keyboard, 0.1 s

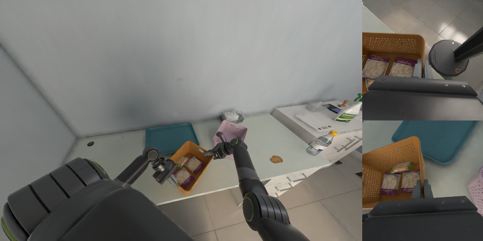R 156 640 437, -61 73 29, 62 22 76, 7. L -25 639 254, 55 76 -35, -62 10 -78, 5. Camera 759, 0 65 76, 100 0 0

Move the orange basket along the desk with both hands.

R> f8 x6 L> f7 x4
